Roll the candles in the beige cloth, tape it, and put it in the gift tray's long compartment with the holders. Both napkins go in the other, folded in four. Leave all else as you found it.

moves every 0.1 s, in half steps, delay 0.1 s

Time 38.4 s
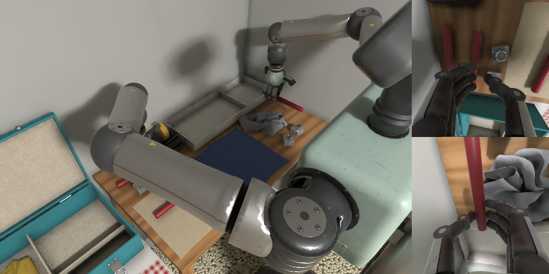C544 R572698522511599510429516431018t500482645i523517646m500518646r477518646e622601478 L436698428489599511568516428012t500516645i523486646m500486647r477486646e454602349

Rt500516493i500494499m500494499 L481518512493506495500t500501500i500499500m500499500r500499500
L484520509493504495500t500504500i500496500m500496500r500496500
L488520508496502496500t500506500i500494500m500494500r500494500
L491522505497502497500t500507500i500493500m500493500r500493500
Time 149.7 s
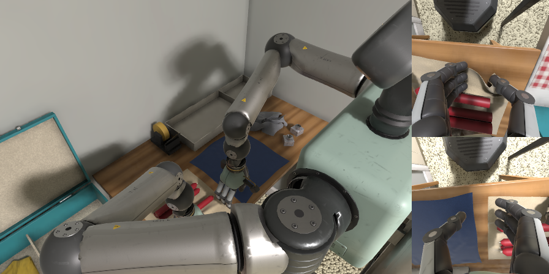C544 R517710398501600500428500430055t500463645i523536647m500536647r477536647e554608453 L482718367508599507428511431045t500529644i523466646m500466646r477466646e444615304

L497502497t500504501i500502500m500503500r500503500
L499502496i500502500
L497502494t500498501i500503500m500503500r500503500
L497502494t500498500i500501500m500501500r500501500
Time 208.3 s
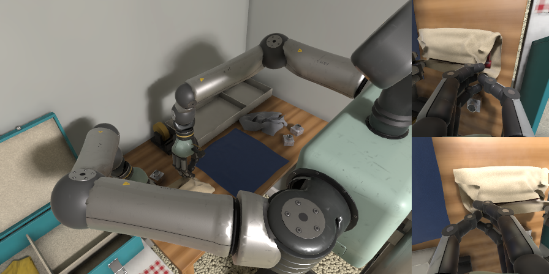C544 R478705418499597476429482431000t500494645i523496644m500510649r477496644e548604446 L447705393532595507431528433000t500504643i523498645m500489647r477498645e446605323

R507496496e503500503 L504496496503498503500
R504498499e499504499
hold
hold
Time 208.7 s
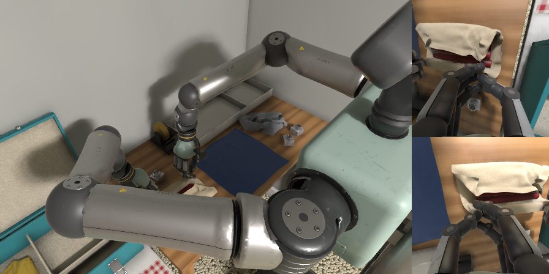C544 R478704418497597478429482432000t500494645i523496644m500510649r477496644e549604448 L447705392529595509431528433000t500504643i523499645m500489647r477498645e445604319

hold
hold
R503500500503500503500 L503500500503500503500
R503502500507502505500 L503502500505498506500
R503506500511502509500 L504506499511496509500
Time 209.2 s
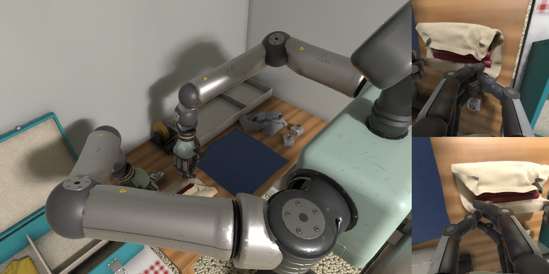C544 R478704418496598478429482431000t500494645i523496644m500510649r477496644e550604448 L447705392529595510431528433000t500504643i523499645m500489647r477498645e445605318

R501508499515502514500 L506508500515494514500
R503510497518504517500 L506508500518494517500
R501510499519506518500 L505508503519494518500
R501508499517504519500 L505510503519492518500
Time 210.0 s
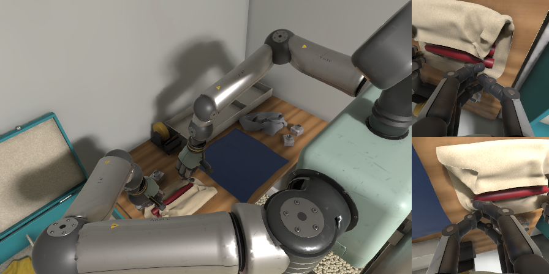C544 R477709418475597502429483432000t500494645i523496644m500510649r477496644e552604451 L448709394507594533431528433000t500504643i523499645m500489647r477498645e445609302

R507500493505502506500 L512500495507498505500
R512500489504500504500 L513500491
R514498485503500503500 L515500487503500503500
R514498485 L516498488
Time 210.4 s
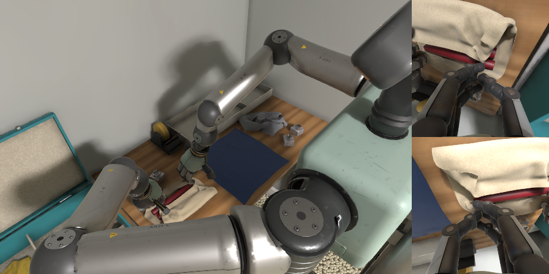C544 R478709417470595506429483432000t500494645i523496644m500510649r477496644e552604451 L449710393502593537431528433000t500504643i523499645m500489647r477498645e445611298

R513498488 L513498488t500494498
R515500489 L513498488
R515500489e497496497 L513498488
R515498487 L513498488r500501500
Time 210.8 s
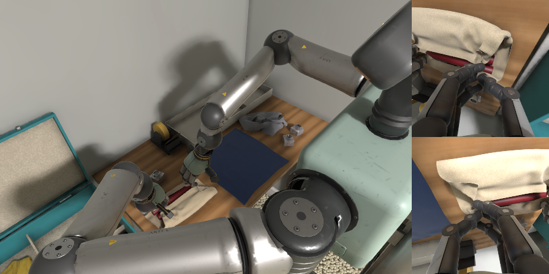C544 R480709415470595507429483432000t500494645i523496644m500510649r477496644e552605451 L452710390502593537431528434000t500504643i523499645m500489647r477498645e445611295

R513496488 L513498488m500510497
R513498488 L513498488t500494497
R512498492 L512498489
R510500493 L509498492i500501500r500501500
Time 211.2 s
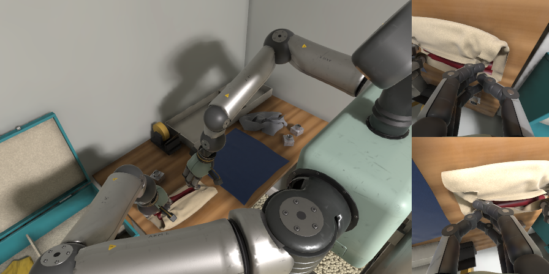C544 R483709412470595507429483432000t500494645i523496644m500510649r477496644e552604451 L454710387502593537431528434000t500503643i523499645m500488648r477499645e446611292

L506498495
R506498497
hold
Lm500511496
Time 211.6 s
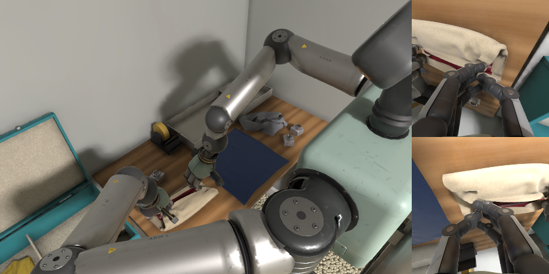C544 R484710411470595507429483432000t500494645i523496644m500510649r477496644e552604451 L455710386502593537431528434000t500503643i523499645m500489648r477500645e446611291

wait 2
R503498497 L504498499
R507498496499500499500 L506498495499500499500
R510498493497498497500 L508498491t500493497
R512498492497498497500 L509496489496500498500
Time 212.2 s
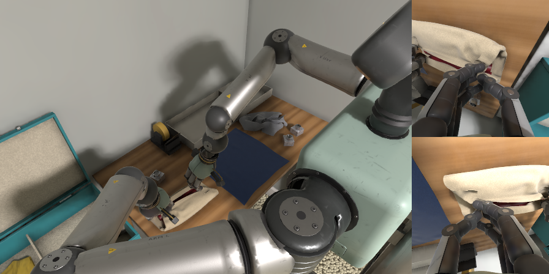C544 R485709410471595506429483432000t500494645i523496644m500510649r477496644e552604451 L456710385502593537431528433000t500503643i523499645m500489648r477500645e446611291

R515498492497500497500e500500500 L511496488495502497500e500490506
R515498492497500497500 L510496491
R513496494496500498500 L510498491497500497500i500501500
R513496491496500498500 L509498489497500497500
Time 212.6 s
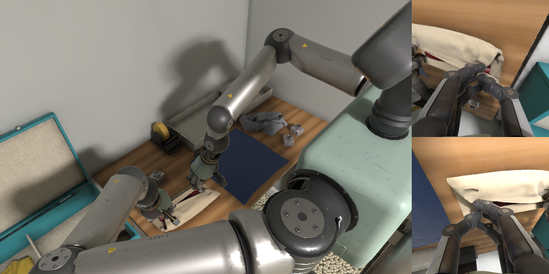C544 R487709408473596504429483431000t500494645i523496644m500510649r477496644e553603451 L458710383504594534431528433000t500503643i523500645m500488648r477500645e446610291

R513500491497500497500 L511498488
R513500491 L512498489499502499500r500501500
R513498491499498499500 L512498489497502497500
R513498491 L511498488
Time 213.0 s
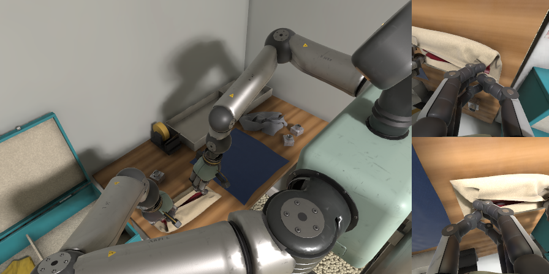C544 R489709407474597502429483432000t500494645i523496644m500510649r477496644e553604452 L459710381506594533431528433000t500503643i523500645m500488648r477500645e447610289

R512500492499500499500 L509498489497500500500
R512500492499500499500 L509500492
R509498495499500499500 L507498493
R507498499 L506498495
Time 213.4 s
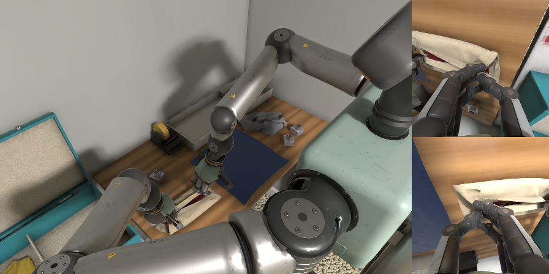C544 R492710405476597501429483431000t500494645i523496644m500510649r477496644e553604452 L461710379507595531431528433000t500503643i523500645m500488648r477501645e447610289

hold
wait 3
Rt500509495i500501500m500488495r500501500 Lt500494497i500499500m500511496r500499500
Rt500503497i500506501m500493496r500506501 Lt500500499i500496501m500508497r500495501
Rt500497499i500512502m500498497r500511502 Lt500506501i500492502m500504498r500491502
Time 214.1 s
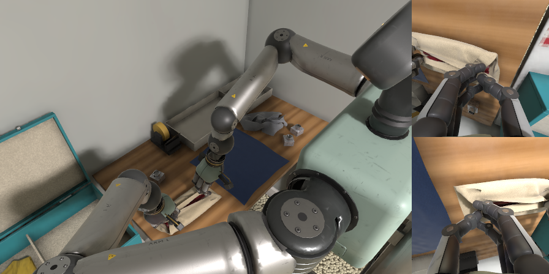C544 R492709405476597501429483431000t500495645i523496644m500510649r477496644e554604452 L461710378507595531431528433000t500503643i523500645m500488648r477501645e447610288

Rt500494500i500513502m500499498r500512502 Lt500508502i500491502m500502498r500491502
Rt500494501r500509502 Lt500508502m500503498
Rt500495501m500499499
R503498497t500496501i500503501m500501500r500504501 Lt500504500i500497500m500499499r500497500
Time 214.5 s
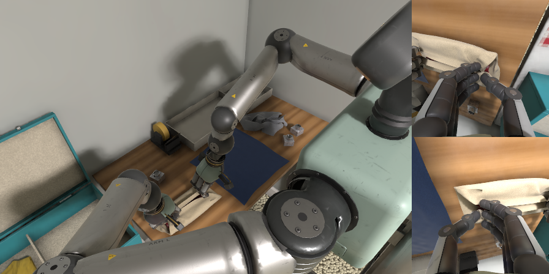C544 R492710405476597501429483431002t500490644i523509646m500510647r477508646e554604452 L461710378507595531431527433002t500510645i523491647m500490647r477492647e447610288

Rt500498500i500502500 Lt500502500m500498500
L504498499
Rm500501500
Rt500498500i500502500m500502500r500502500 Lt500502500i500498500m500498500r500498500
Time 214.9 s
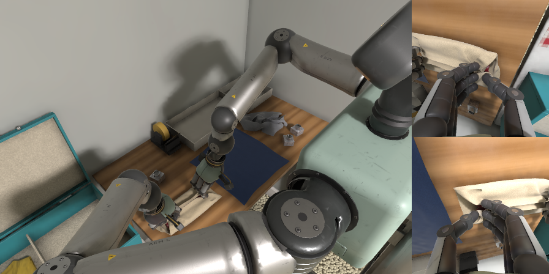C544 R492709404476597501429483432005t500487645i523511646m500510647r477511647e554604452 L462710378507595531431527433006t500513645i523489647m500489646r477489646e447610288

Rm500502500
Rt500497500i500503500m500503500r500503500 Lt500503500i500497500m500497500r500497500
hold
Rm500502500 Lr500498500
hold
R504498499t500498500i500502500m500502500r500502500 Lt500502500i500498500m500498500r500498500
Rm500502500 L504496499t500502500
Rt500497500i500503500m500503500r500503500 Lt500503500i500497500m500497500r500497500
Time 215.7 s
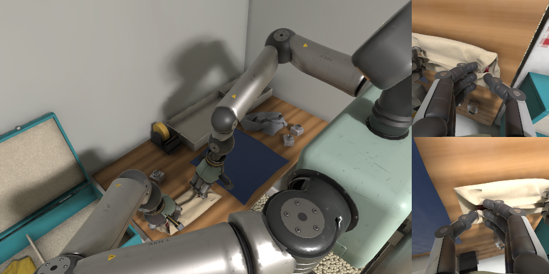C544 R492709404476597501429483432012t500484645i523514646m500514647r477515647e554604452 L462710378507595531431527433012t500516645i523486647m500486646r477486647e447610288

R503496500 Lt500503500
Rt500498500 Li500498500
hold
Rt500498500i500502500m500502500r500502500 Lt500502500i500498500m500498500r500498500
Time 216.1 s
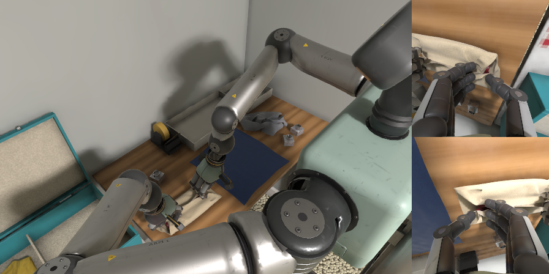C544 R492709404476597501429483432018t500481645i523517646m500517647r477517647e554604452 L462710378507595531431528433018t500519645i523483647m500483647r477483647e447610288

hold
R501496499 L501494499t500503500i500497500m500497500r500497500
R503490500499500501500 L501490499500502500500t500503500i500497500m500497500r500497500
R503484500 L503486500499504501500t500503500i500497500m500497500r500497500
R503480503496500501500 L503482503498506504500t500503500i500497500m500497500r500497500
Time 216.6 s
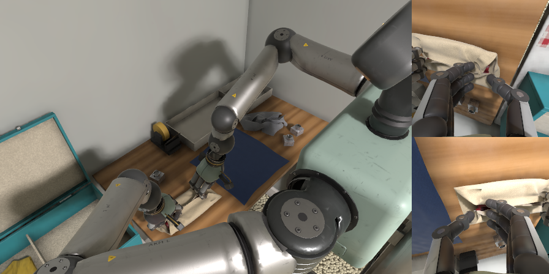C544 R492708404476597500429482432021t500480645i523519646m500519647r477519647e554603453 L462709378507595531431528433023t500521645i523480647m500480647r477480647e447610287

R501476504496500501500 L501478504497506505500t500503500
R501472504496500501500 L501474501495508507500t500504500i500497500m500497500r500497500
R501474504494498503500 L501474501498508507500t500503500
R501476504494498503500e515484511 L501476501498510507500t500504500i500496500m500496500r500496500
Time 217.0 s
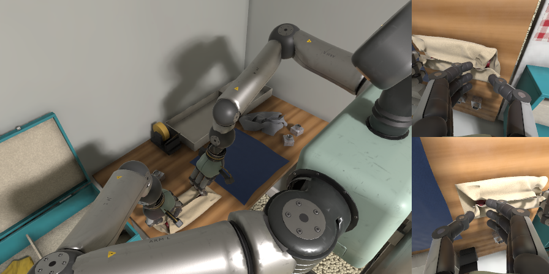C544 R492704405475597498429480432021t500480645i523519646m500519647r477519647e557601455 L461705378506596529426524436030t500525645i523477647m500477647r477477647e447608289

R501482504496500501500 L501478501497510505500t500502500
R500488506496500501500 L501482501497510505500t500503500i500496500m500496500r500496500
R498494507494500503500t500501500i500499500m500499500r500499500 L504488502497512505500i500498500m500498500r500498500
R498498507 L505492503498514507500t500502500i500498500m500498500r500498500
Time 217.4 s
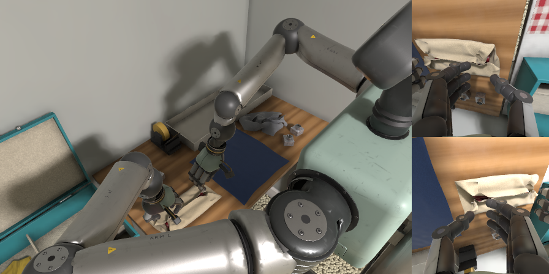C544 R492700406474596494430477432021t500480645i523519646m500519647r477519647e559599457 L461701378504596528422520441036t500527645i523474647m500474647r477474647e447606290

R500500508496500501500 L505492503498518507500t500502500
R497500508496498501500t500505499i500498500m500497499r500497499 L507492502495520507500e496486520
R494500511494498503500t500501500i500500501m500499500r500499500 L510492502495524507500i500499500m500499500r500499500e497482524
R494500514494500503500t500504499i500498499m500498499r500497499 L511492503498528507500t500501500
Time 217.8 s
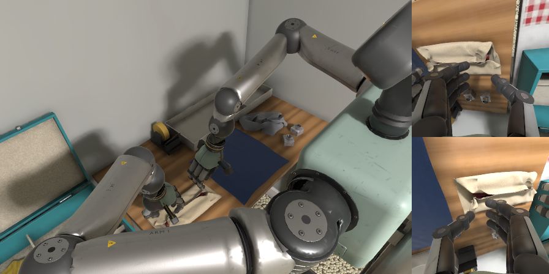C544 R491700407473596490431474433019t500481645i523518646m500518647r477518647e562600459 L462699379502597525413514452040t500530645i523472647m500472647r477472647e446604293

R492500515496500501500t500500501i500499500m500499500r500499500 L512494505498530507500t500501500i500499500m500499500r500499500
R491500514494498500500t500501500 L512492505497532508500
R491502514493498501500t500504499i500497500m500498500r500498500 L512494505495532507500t500501500i500499500m500499500r500499500
R491500516494500503500t500501500i500498500 L514494506495534507500
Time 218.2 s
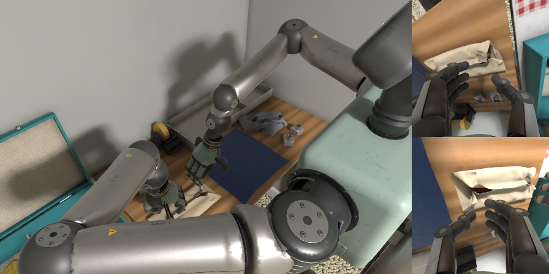C544 R488700410472595486432470433016t500483645i523516646m500516646r477516646e564601461 L464698380502597522404508473042t500531645i523471647m500471647r477471647e446601296

R489500518494500503500t500503499m500499500 L514494506497536508500t500501500i500499500m500499500r500499500
R488500516494498503500t500500501 L515492505497536508500
R488502516494498500500 L515494505497536508500t500501500i500499500m500499500r500499500
R489502518494500500500t500503499i500498500m500499500r500498500 L514494506495536507500
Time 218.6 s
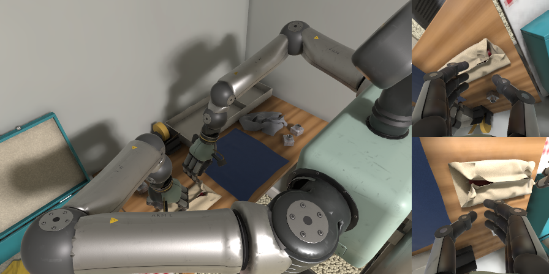C544 R485701414471594481433466434012t500485644i523515646m500515646r477514646e566603462 L467697381502598519400502499043t500531645i523470647m500470647r477470647e445600301

R491502516496498501500t500501500m500498500 L514496506495536507500t500501500i500499500m500499500r500499500e500484530
R491500516494498503500t500502499i500499500m500499500r500499500 L515496508495536507500
R488500516t500505498i500498499m500498499r500498499 L517494507497534505500t500501500i500499500m500499500r500499500
R489502515496500501500t500501500i500498500m500498500r500498500 L515494505498532507500t500501500
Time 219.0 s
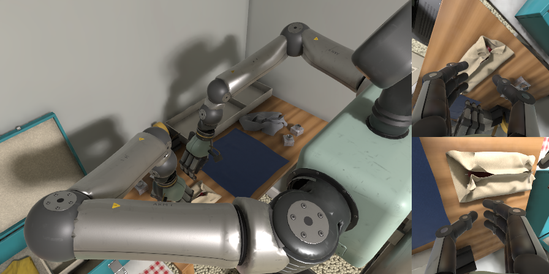C544 R482701418471593477433464435010t500486644i523513646m500514646r477513646e566605463 L469696383502599515404498526045t500532645i523469647m500469647r477469647e445597307

R489500512496500501500t500499500i500499500m500501500r500500501 L514496504498530507500i500499500m500499500r500499500
R492500512496498501500t500501500i500499500m500499500r500499500 L511496503497528505500t500501500
R492500512t500500501i500499500m500499500r500498500 L511496506497526505500t500502500i500499500m500499500r500499500
R494500511497500500500t500499501i500500501m500501501r500499500 L511496506498522504500
